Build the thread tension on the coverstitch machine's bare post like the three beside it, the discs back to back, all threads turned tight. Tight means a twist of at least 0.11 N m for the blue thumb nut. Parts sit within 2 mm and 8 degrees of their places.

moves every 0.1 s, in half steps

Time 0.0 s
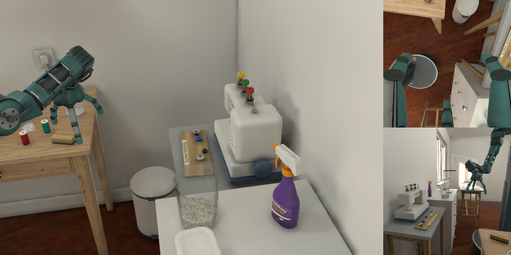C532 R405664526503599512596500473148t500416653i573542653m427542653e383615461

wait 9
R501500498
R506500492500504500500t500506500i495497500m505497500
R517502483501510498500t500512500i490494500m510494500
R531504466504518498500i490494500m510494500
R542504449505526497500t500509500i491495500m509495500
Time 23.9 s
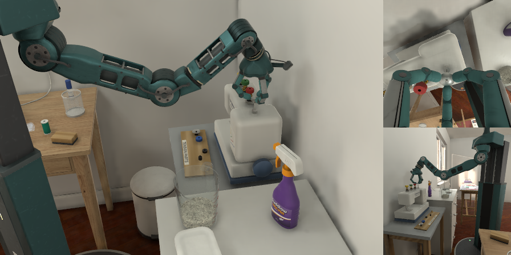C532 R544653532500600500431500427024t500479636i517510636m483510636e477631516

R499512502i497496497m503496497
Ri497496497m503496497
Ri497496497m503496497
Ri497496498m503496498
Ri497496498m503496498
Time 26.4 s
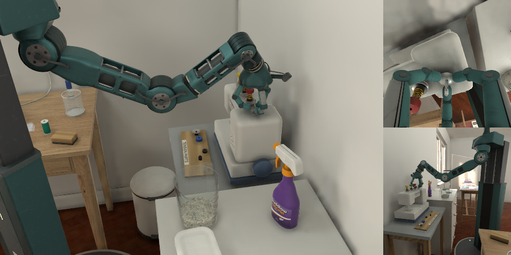C532 R544662532500600500431500427024t500479637i517510636m483510636e474636516

R500512500i497496497m503496497
Ri497496497m503496497
Ri497496497m503496497
Rt500502499i497496498m503496498
Ri497496498m503496498
Ri498496498m503496498
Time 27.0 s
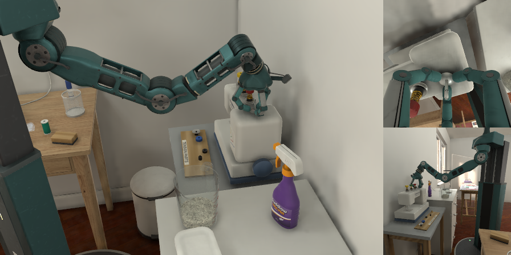C532 R544663532500600500431500427024t500479636i517510636m483510636e474637516

Rt500501500i499498499m501498499
Rt500499500i501500500m499500500
hold
Rt500498500i502501500m498501500
Rt500497500i503502500m497501500
Rt500495500i504502500m496502500
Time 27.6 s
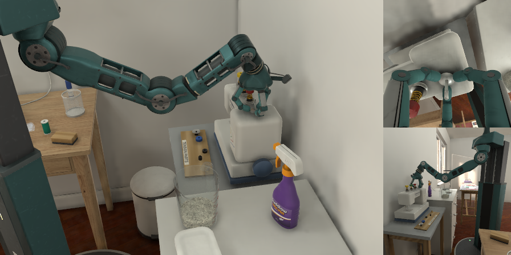C532 R544663532500600500431500427028t500477636i519511636m481511636e474637516

Rt500494500i506504500m494504500
hold
hold
hold
R500492500
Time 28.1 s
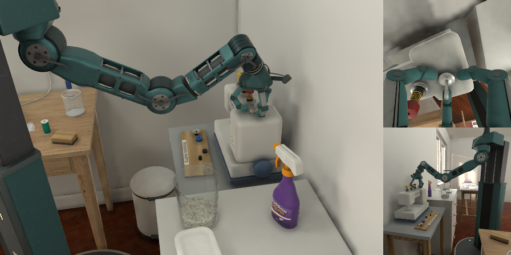C532 R544663532500600500431500427041t500471636i525514636m475514636e474637516

R500478500
R500452500
R499428502
R491416505503498497500
R477422510502494491500
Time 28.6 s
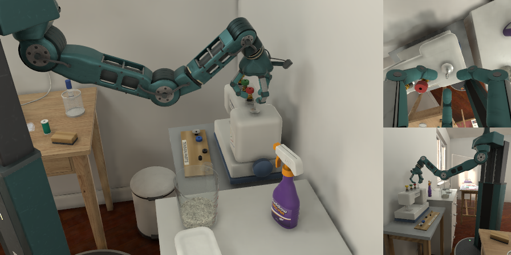C532 R544650532501600500432501427041t500471636i525514637m475514636e477630517

R458452517503488484500
R439488528503482477500
R427514533503480471500
R423520535504480470500
R424522534504480470500
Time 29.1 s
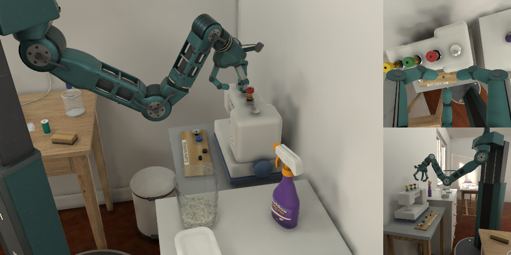C532 R529645539524597505445517418041t500471636i525514636m475514636e467646519

R427524533506478471500
R433528535504478473500
R437534539504478473500
R439544546500474482500
R440558555495470496500
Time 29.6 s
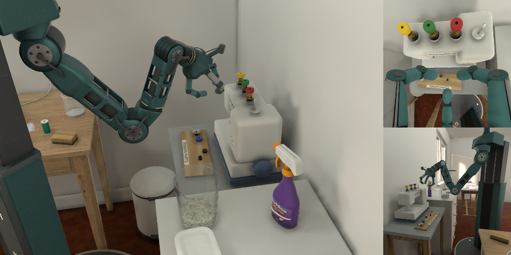C532 R511653550545588515470530410041t500471636i525514636m475514636e448665520

R448568561492468504500
R455576562491468505500
R460580562491468505500
R462578562492468504500
R462578562493468505500
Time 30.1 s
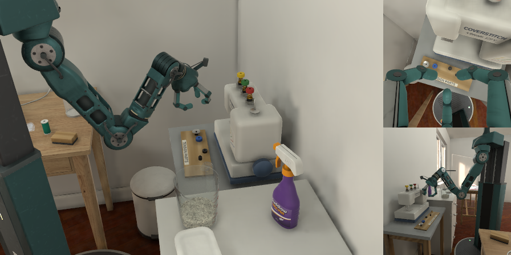C532 R499673567537591519497522403041t500471636i525514636m475514636e434672524

R462580562492468504500
R468578562491468505500
R478576559489466507500
R490564551488466508500
R499554543486468511500
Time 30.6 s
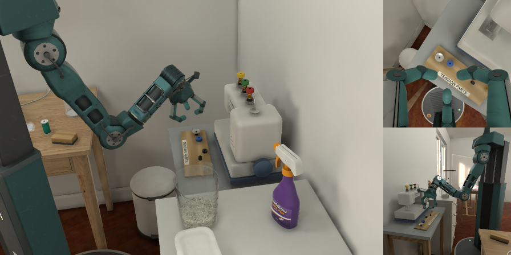C532 R492693582526595520526513404041t500471636i525514636m475514636e430673528

R507544536483470515500
R515540533483470515500
R519538531481470513500
R519538528481472513500
R515536525484476513500
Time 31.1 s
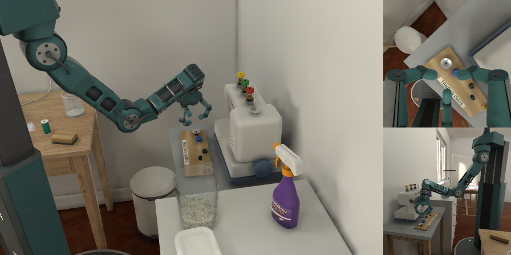C532 R495705591509599508550503413041t500471636i525514636m475514636e443664538

R513538519487480513500
R508536512490488510500
R503532505492494507500
R500520503496498505500
R500508500
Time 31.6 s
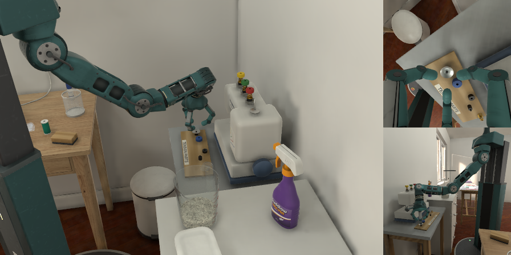C532 R496713594500600500559500419041t500471636i525514636m475514636e451655545

hold
hold
R500508500
R500518500
R500524500
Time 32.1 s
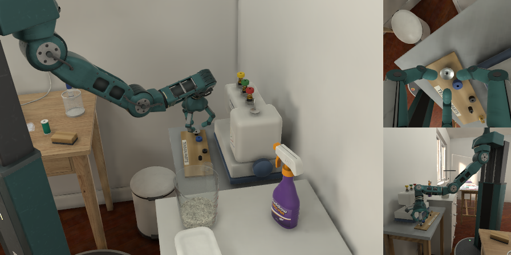C532 R496715594500600500559500419041t500471636i525514636m475514636e451655544

R500524500
R500522500
R500518500
R500510500
hold
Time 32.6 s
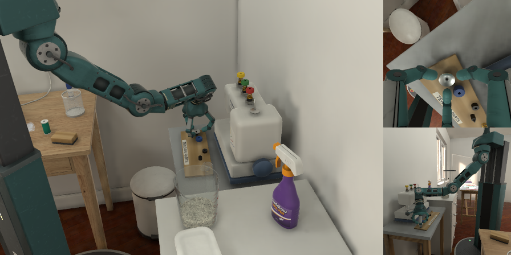C532 R496720594500600500559500419041t500471636i525514636m475514636e451655545

hold
Rt500505500i498499500m502499500
Rt500507500i496497500m504498500
hold
Rt500504500i496497500m504498500
Rt500502500i496497500m504498500
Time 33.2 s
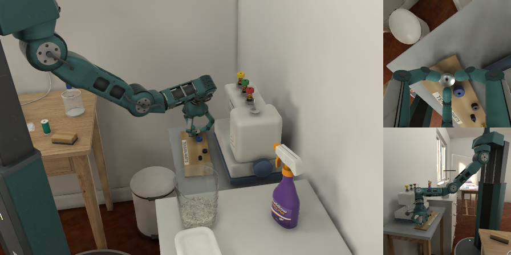C532 R496720594500600500559500419031t500478637i521512636m479512636e451655545

Rt500502500i496497500m504498500
Rt500503500i496497500m504498500
Rt500499499i499500499m501499499
Rt500501498i496498497m504498497
Rt500501498i496498497m504497497
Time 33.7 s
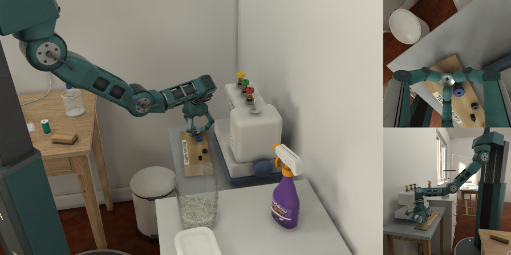C532 R496720594500600500559500419026t500478636i518510636m481511636e451655545

Rt500504498i494497497m506497497
Ri494496497
Rt500505498i493496496m507496496
Ri492496496
Rt500506497i492495495m508495495
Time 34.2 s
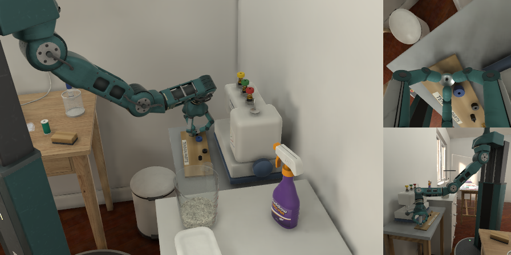C532 R496720594500600500559500419025t500479636i518510636m482511636e451655545

R500496500i491495495m509495495
R500492500
R500484500
R500480500
R500478500
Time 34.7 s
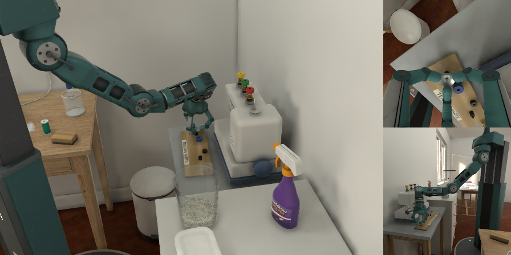C532 R496717594500600500559500419025t500479636i518510637m482511636e451655544

R500478500
R500486500
hold
hold
R498486499501500498500
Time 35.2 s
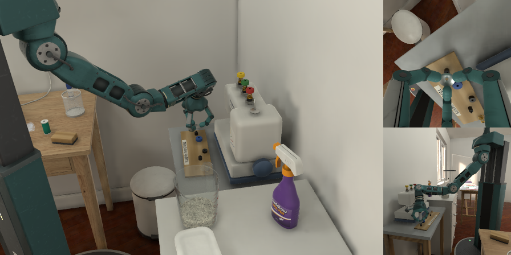C532 R496714594500600500559500419025t500479636i518510637m482511636e451656544

R497474497504502495500
R495464491508508491500
R490460484512516489500
R483458476516524487500
R480460474519528487500
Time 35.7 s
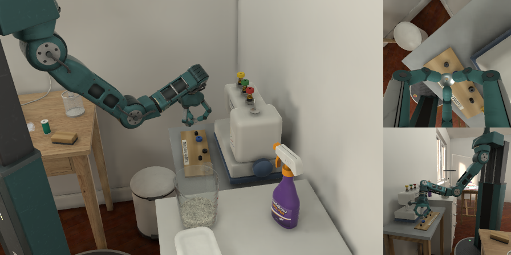C532 R495705591509599508549503413025t500479636i518510637m482511636e443664538

R481460469519528487500
R484458469519530487500
R491454467519530487500
R497450462517530485500
R507440454514532489500
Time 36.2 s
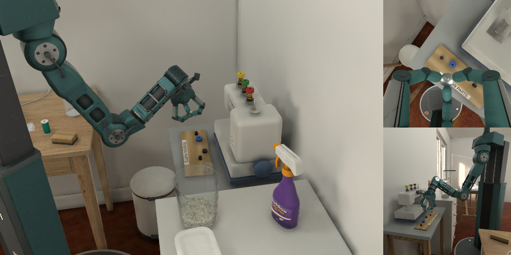C532 R492693582526594520525514404025t500479636i518510637m482511636e430673528

R516428446512534492500
R526422439509534495500
R535422438508532496500
R540420438508532496500
R539420436508532496500
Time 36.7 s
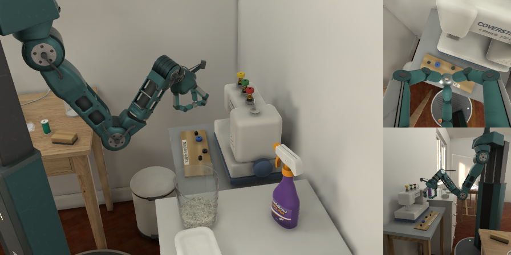C532 R499673566537591520497523403025t500479636i518510637m482511636e434672524

R538422438508532496500
R542422439508532496500
R550428438508532496500
R558436441508532499500
R560450448502530510500
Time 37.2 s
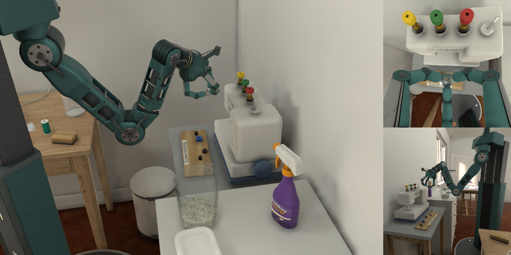C532 R512653550544588515469531410025t500479636i518510637m482511636e448665520

R562460455497526523500
R567468462496522530500
R570474464496522530500
R573478464496522527500
R575480465496522527500
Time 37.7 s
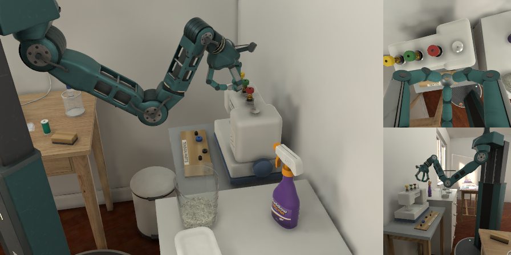C532 R529645538523597505444517419025t500479636i518510637m482511636e468646518

R569488469496522527500
R560498474495520525500
R546516481498514519500
R534530489498506512500
R521536496499502507500
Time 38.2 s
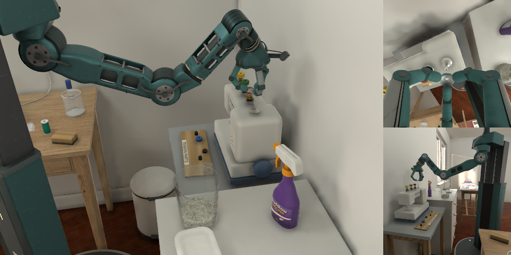C532 R543647532502600500431502428025t500479636i518510637m482511636e477629516

R512530502499500504500
R504518501
R502506501
hold
hold
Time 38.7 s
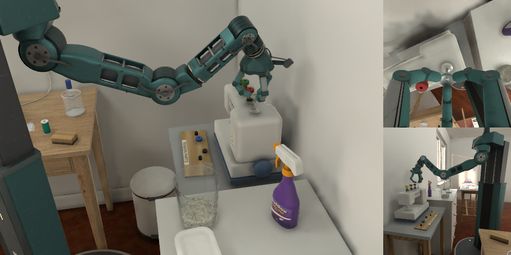C532 R544651532500600500431500428025t500479636i518510637m482511636e477629516

R499504502
R499508502
R500508500
R500506500
R500506500
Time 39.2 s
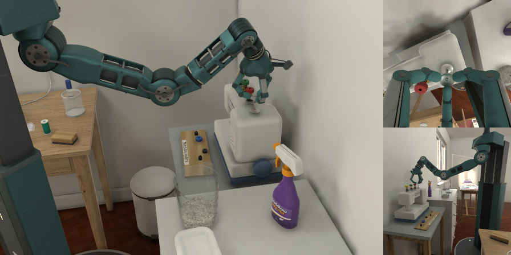C532 R544652532500600500431500428025t500479636i518510637m482511636e477630516

hold
R500500500
hold
R500500500
R500504500
R500506500
R500508500
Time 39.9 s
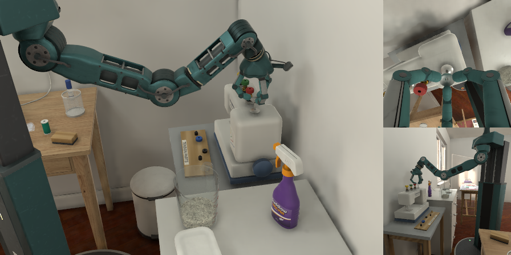C532 R544653532500600500431500428025t500479636i518510637m482511636e477631516

R500510500
R502510501
R503508500
R500506500
R496504499
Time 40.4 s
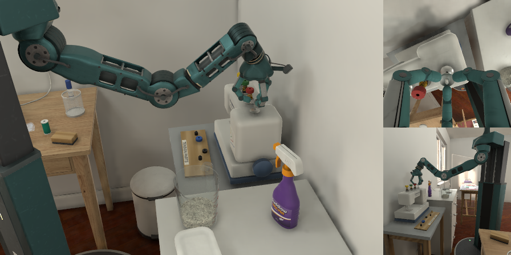C532 R544656532500600500431500428025t500479636i518510637m482511636e476632516

R497502500
R500500503
R503500500
R501502496
R500504497
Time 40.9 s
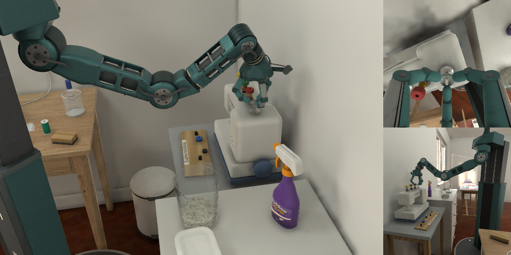C532 R544656532500600500431500428025t500479636i518510637m482511636e476632516

R500508500
R500512500
R500512500
R500510500
R500510500
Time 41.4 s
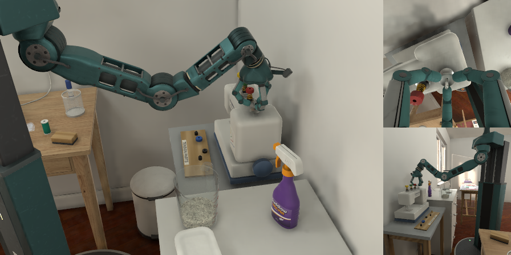C532 R544659532500600500431500428025t500479636i518510637m482511636e475634516

R500510500
R500510500
R500510500
R500510500
hold
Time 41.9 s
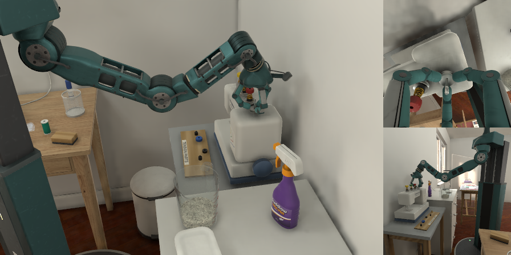C532 R544661532500600500431500428025t500479636i518510637m482511636e474635516

R500502500
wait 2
Rt500503498i495497497m504497498
Rt500501500i499500500m501500500
Rt500499500i501500500m499500500
Rt500498500i502501500m498501500
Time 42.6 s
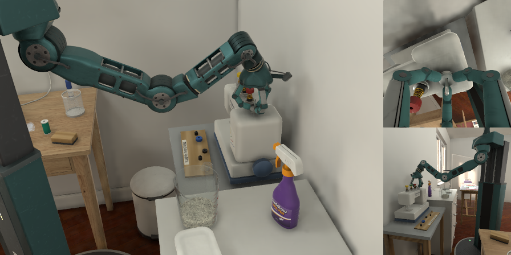C532 R544661532500600500431500428026t500478636i518510637m481511637e474635516

Rt500497500i503502500m497501500
Rt500495500i505503500m495503500
Rt500494500i506504500m495503500
hold
hold
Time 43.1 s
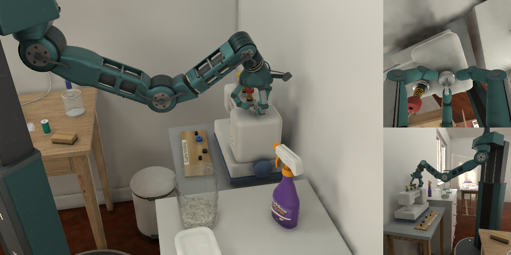C532 R544661532500600500431500428040t500472636i525514637m476514637e474635516

hold
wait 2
R500494500
R500482500
R500460500
R500434500
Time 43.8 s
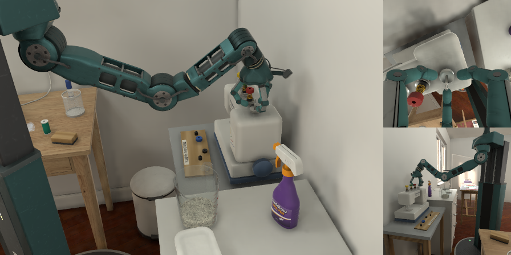C532 R544657532500600500431500428041t500471636i525515637m475514637e475633516

R490426502501500496500t500506500i495497500m504497500
R473432504503498490500t500504499i497498498m503498498
R451458509504496483500t500503500i498499500m502499500
R433490513504496473500i499499499m501499499
R419514517506496467500t500502499i496498498m504498498
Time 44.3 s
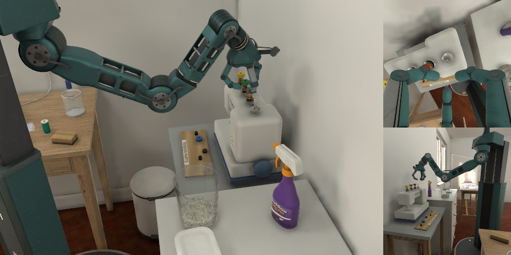C532 R536644534514599503433512427034t500475636i522513636m478513636e473639517

R416522517506496467500t500499500i500500501m500500501
R418528518506496467500t500501499i497498499m503498499
R424534518506496467500t500501501i500500502m500500502
R428544522506494474500t500502500i498499499m502499499
R432554527504492485500t500501501i501500501m499500501
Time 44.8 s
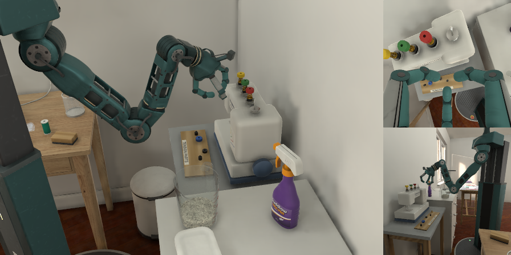C532 R516651539543590510443535426029t500477636i520511636m480511636e450664517

R438566532503492497500
R448578535501492506500
R457586534500492510500
R460590537500492510500
R463592537500494510500
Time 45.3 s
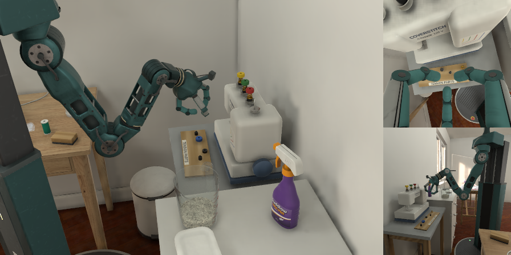C532 R502672548540591513448534422030t500477637i520512637m480512636e428676518

R465592536500494510500
R474592538498492512500
R488592540496490515500
R508592540491490521500
R531590538485490524500
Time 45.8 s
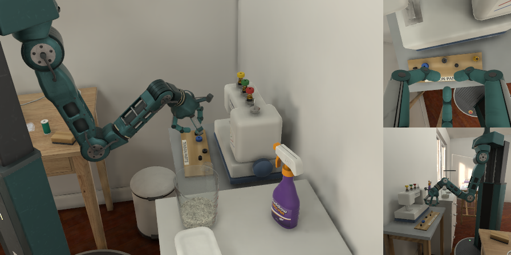C532 R497697558526596512450524417030t500477637i520512637m480512636e418678519

R540580533483492525500
R535568526485494521500
R523552516491496518500
R511538506494498511500
R504522501498498506500
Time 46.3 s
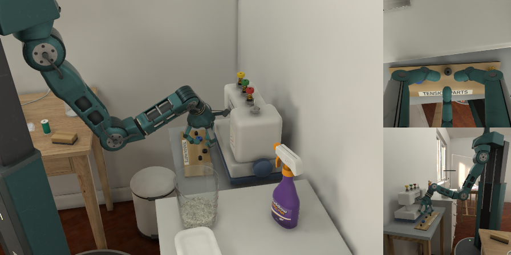C532 R504714564508600501451505413030t500477637i520512637m480512636e431674525

hold
hold
R500500500
hold
R500504500
R500512497
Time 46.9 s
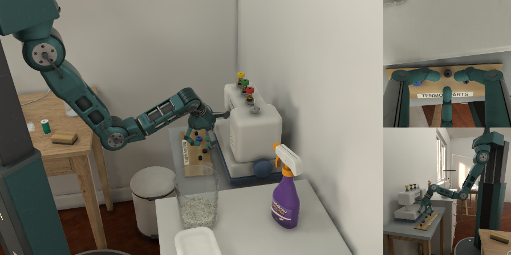C532 R504716564507600501452504412030t500477637i520512637m480512636e432673525

R500520497
R498524499
R500524500
R500522500
R500516500
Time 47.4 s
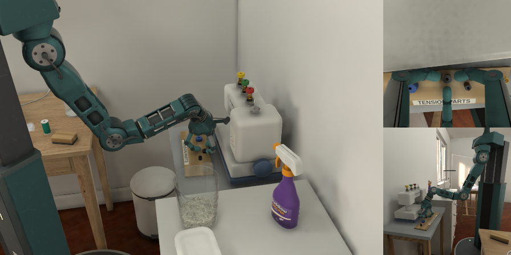C532 R504722564506600501452504412030t500477637i520512637m480512636e431674524

hold
hold
Rt500503500i498499500m502499500
Rt500505500i496497500m504498500
hold
Rt500504500i496497500m504498500
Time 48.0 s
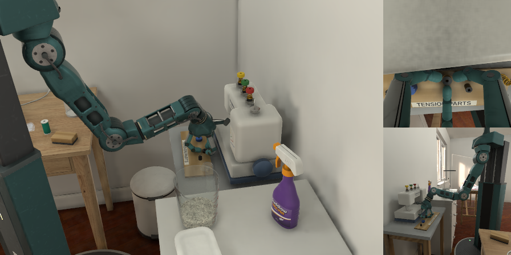C532 R504722563507600501452504412023t500481637i517510637m483510636e430674524

Rt500503500i496497500m504498500
Rt500504500i496497500m504498500
Rt500504500i495497500m504498500
Rt500502500i495497500m502499500
Rt500501498i497498497m503498497
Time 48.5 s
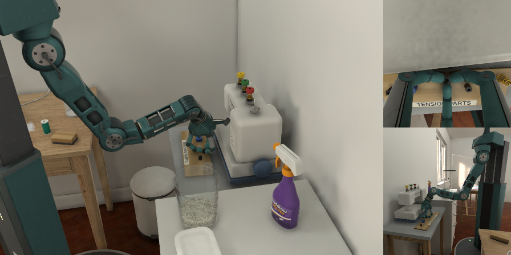C532 R504722563507600501452504412014t500485637i513508638m486508637e431674524

Rt500502497i496497496m505497496
hold
Rt500503498
Rt500504498i496498497
Ri495497496m506496496
Rt500505497
R500496500i494496496m507495495
R500492500t500506496i493496495m508495494
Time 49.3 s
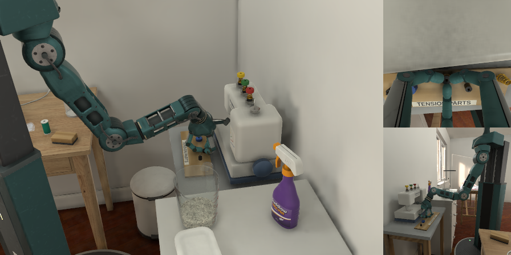C532 R504722563507600501452504412014t500484636i512507636m487508636e431674524

R500486500m508495494
R500480500m508495494
R502476501
R500478500
R500486500
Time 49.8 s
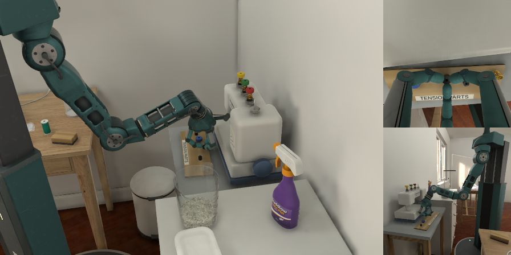C532 R504717563507600501452504412014t500484636i512507636m487508636e431674525

hold
hold
hold
R498486499500500497500
R494470498503502493500
